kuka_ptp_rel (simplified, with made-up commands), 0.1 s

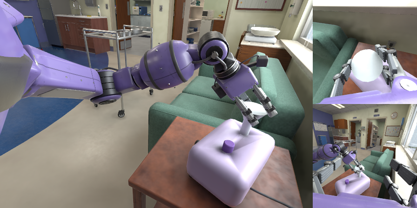R joints 25 51 43 132 -79 53 -13, 534 -253 422, 71 70 -7, 69 -71 -15, 128. L joints 82 42 -31 104 -129 75 14, 705 -42 226, 49 -48 -73, -71 -70 -1, 72. Torso joints 289. Camera 164 -116 486, 64 58 -49, 68 -73 3

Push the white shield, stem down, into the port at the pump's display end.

R: PTP_REL {A1 0.07, A2 0.05, A3 -0.11, A4 -0.09, A5 -0.04, A6 -0.02, A7 -0.01}
L: PTP_REL {A1 -0.49, A2 -0.11, A3 -0.22, A4 -0.28, A5 -0.31, A6 -0.63, A7 -0.24}
L: GRIP(63.0)
